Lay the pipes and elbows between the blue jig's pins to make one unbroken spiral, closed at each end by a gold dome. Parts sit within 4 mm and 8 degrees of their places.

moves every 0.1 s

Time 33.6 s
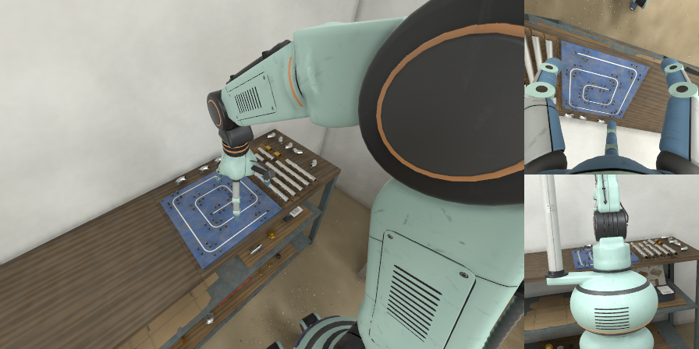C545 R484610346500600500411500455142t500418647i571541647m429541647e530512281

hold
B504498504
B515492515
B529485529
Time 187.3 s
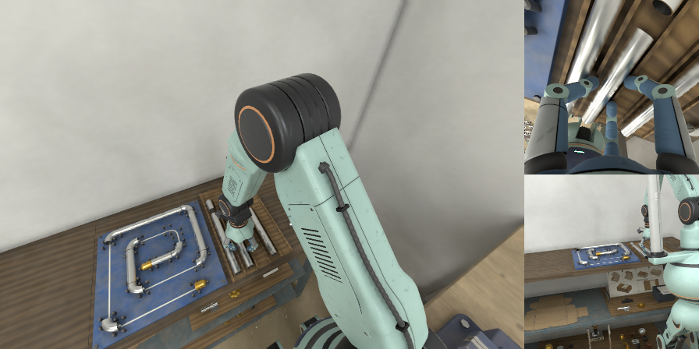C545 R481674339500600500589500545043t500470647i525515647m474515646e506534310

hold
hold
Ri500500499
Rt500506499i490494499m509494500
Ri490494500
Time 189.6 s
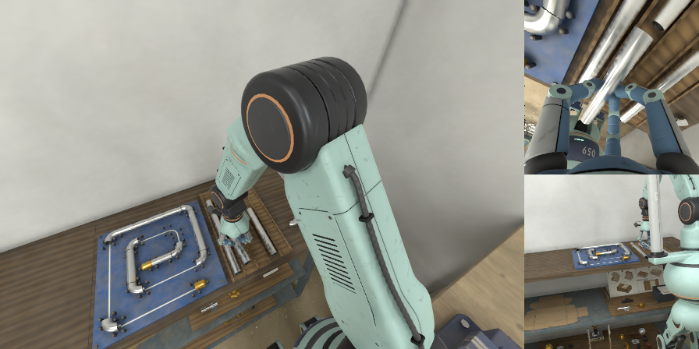C545 R476662337499600500583500556017t500475647i507510643m492510643e509527302

R471492487499477501500
R468497486499475501500
R466499485500473501500
R466499485500473501500
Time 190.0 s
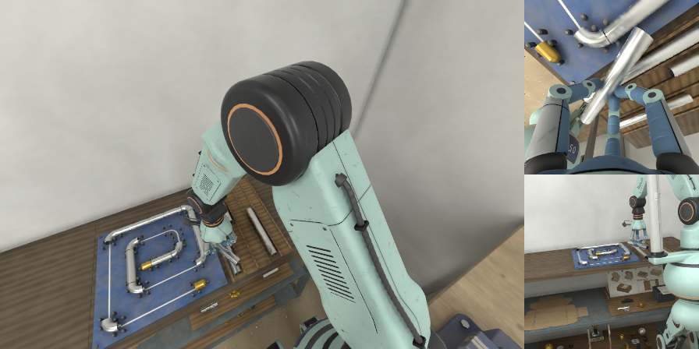C545 R462660331499600500556501583017t500475647i507510643m492510643e503528299

R467499485500474501500
R466499485500473502500
R466499485500473502500
R467500485500473501500
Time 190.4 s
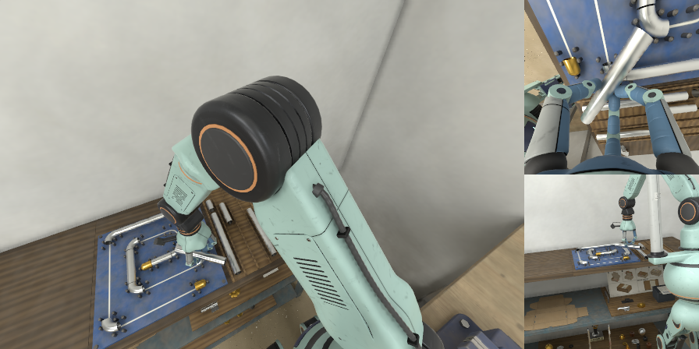C545 R447660324497600499519501598017t500475647i507510643m492510643e497531296

R467500485500474501500
R466503485500474502500
R466505485500474502500
R470507487500476502500
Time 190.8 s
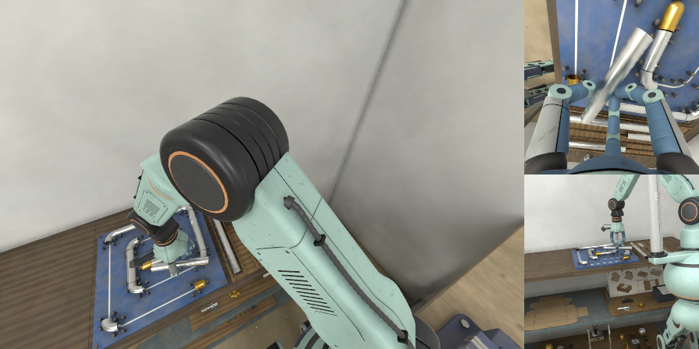C545 R433661318496600499478501598017t500475647i507510643m492510643e489536294

R474507489500479501500
R481506492500485501500
R488504494500490501500
R495502497
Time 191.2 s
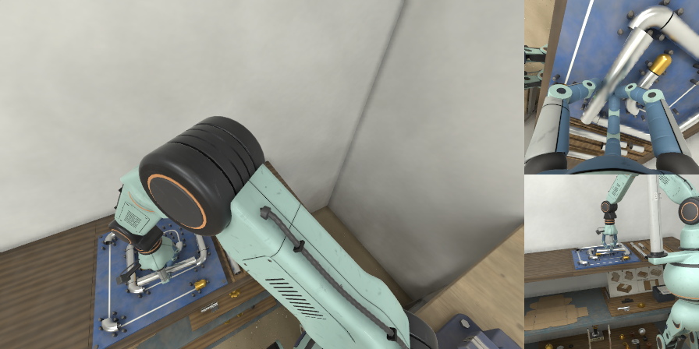C545 R424664314496600498455500589017t500475647i507510643m492510643e483540293

R498500499500499501500
hold
hold
R501502500
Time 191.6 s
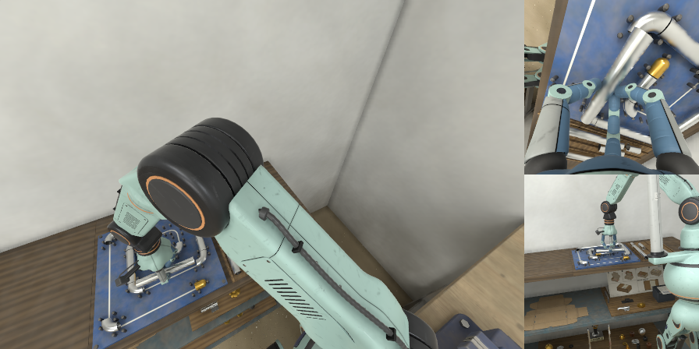C545 R423664314495600498454500589017t500475647i507510643m492510643e483540293

R501504500
R500505500500499500500
R500505500
R501503501
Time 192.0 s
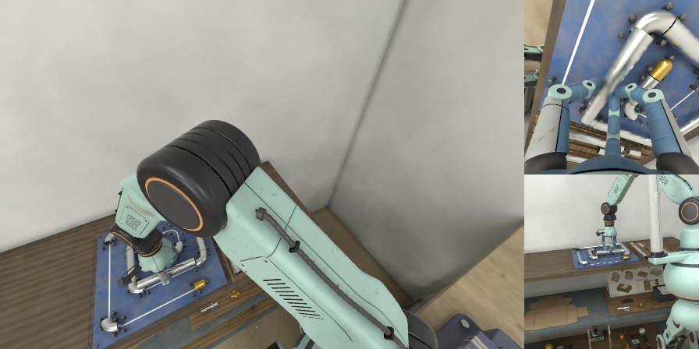C545 R423666314495600498454500589017t500475647i507510643m492510643e482541293

R503502502
R502503501500500499500
R500505500501500498500
R499508499501500497500
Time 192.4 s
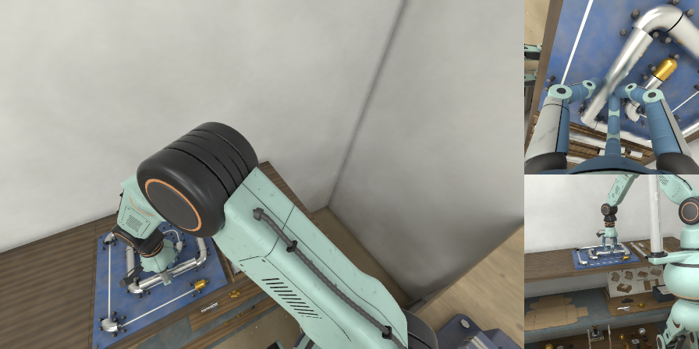C545 R424668314496600498454500589017t500475647i507510643m492510643e481542293

R499510499502500497500
R499510499
R499509499501500499500
R500505500
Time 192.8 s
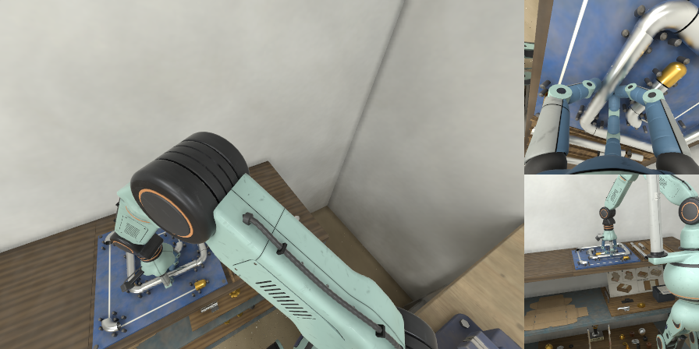C545 R424672314500600500454499589017t500475647i507510643m492510643e478546293

R500502500t500513495i495493496m505494496
R500501500t500509496i500496498m500496498
Rt500502499i509501502m491501502
Rt500497500i515505504m485505504
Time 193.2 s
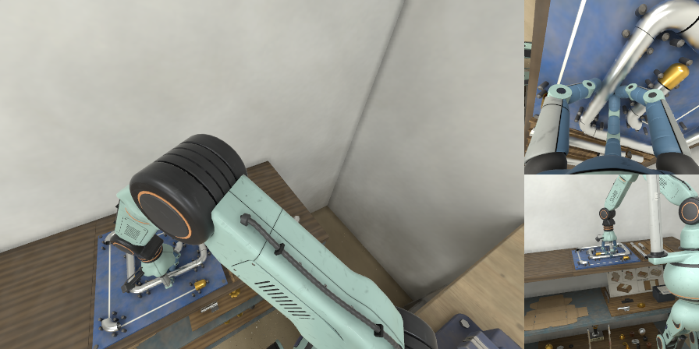C545 R424673314500600500454499589019t500475647i508511643m491510643e478546293

Rt500497500i516506504m484505504
Rt500497500i515504503m486504503
Rt500499500i507501501m494501501
Ri502499500m499500500
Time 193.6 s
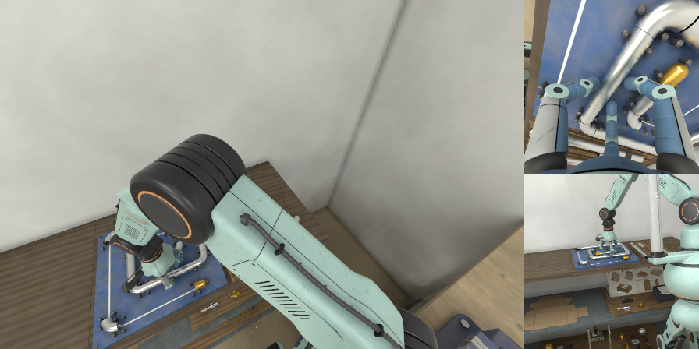C545 R424673314500600500454499589042t500471647i525515647m474515647e478546293

hold
hold
R500495500
R501489500
R503483501
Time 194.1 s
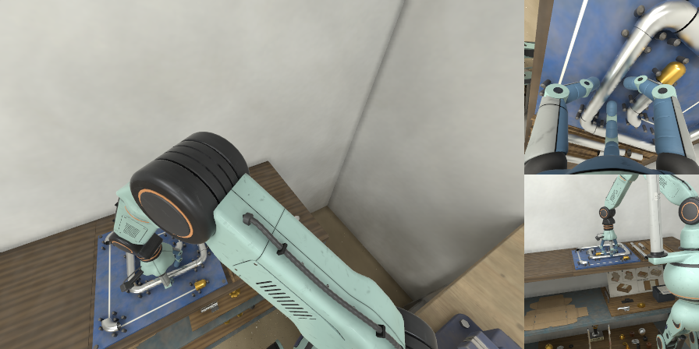C545 R424670314500600500454499589041t500471647i525514647m475515647e479545293

R506480503t500495500i504502500m496502500
R514483507499499500500
R523487510499498500500i504502500m496502500
R531493515500497500500
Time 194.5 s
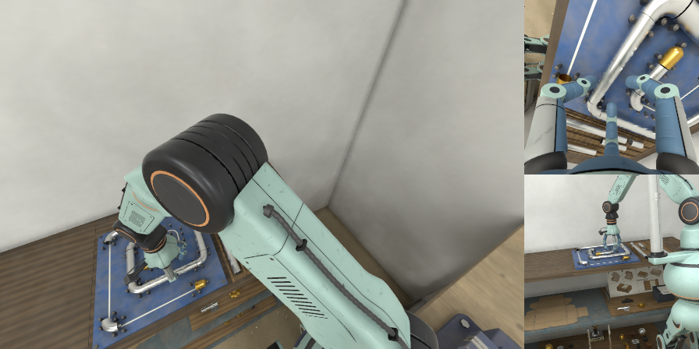C545 R430663317499600500452500588049t500467647i528516647m472516647e485538293

R538498518500497499500
R543500520500497499500
R546500521500497500500
R547500521500496500500
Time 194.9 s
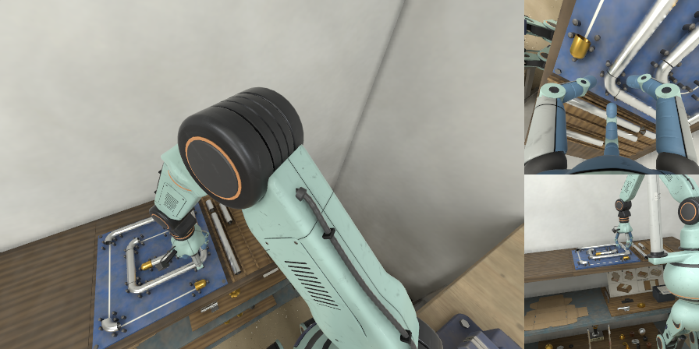C545 R448663325499600500448500586051t500467647i529517647m471517647e495533297

R547500521500496499500
R545500521500496499500
R545500521501496499500
R545500521501496499500
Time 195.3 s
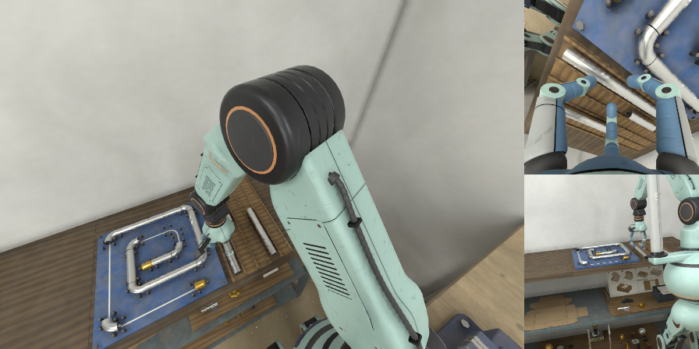C545 R468663334499600500443500582051t500467647i529517647m471517647e505529301

R547499521500496500500
R546500521500497500500
R546500521500497499500
R546500522500496499500
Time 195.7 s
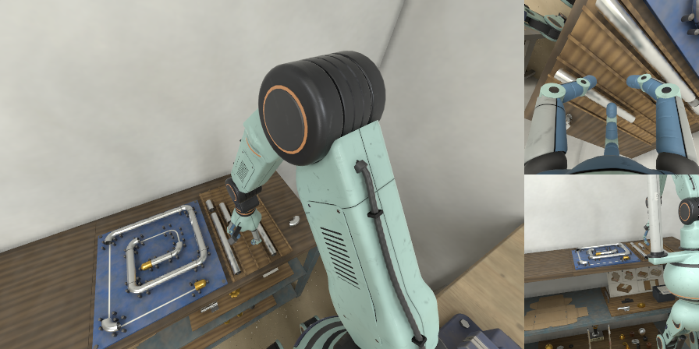C545 R489663344499600500439500579051t500467647i529517647m471517647e515527306

R546501521500496499500
R546503521501496499500
R546504521501496499500
R546506521500497499500
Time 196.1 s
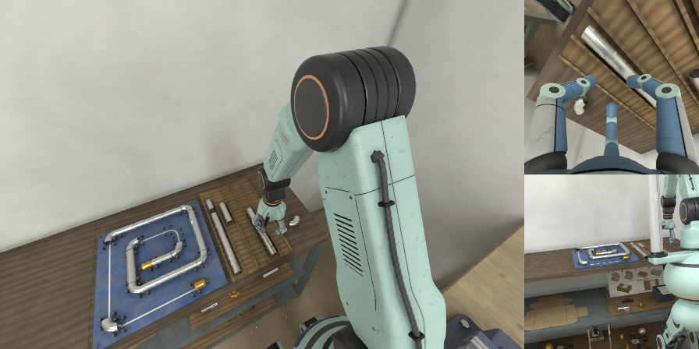C545 R509664353500600500434499575051t500467647i529517647m471517647e523527310

R546508521500497500500
R541509519500496500500
R535508516
R526506512501498499500
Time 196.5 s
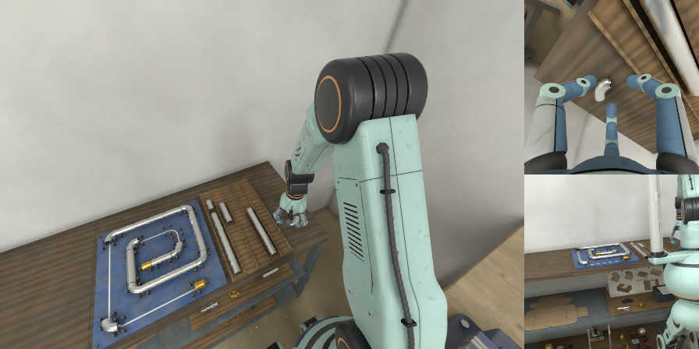C545 R527667361499600500430500572051t500467647i529517647m471517647e531530317

R517504508
R508502504500499499500
hold
hold
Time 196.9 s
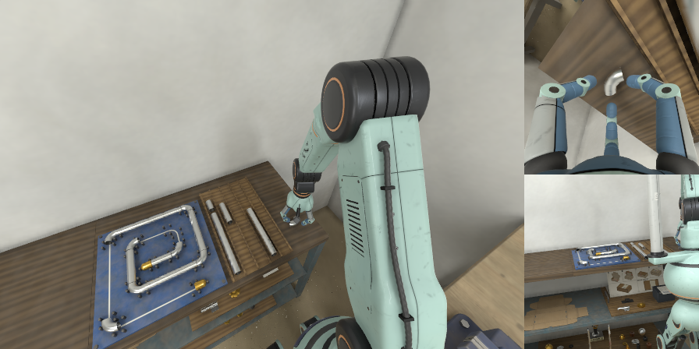C545 R532668363500600500429500571051t500467647i529517647m471517647e534531319

hold
hold
R500506500500499500500
R500512500
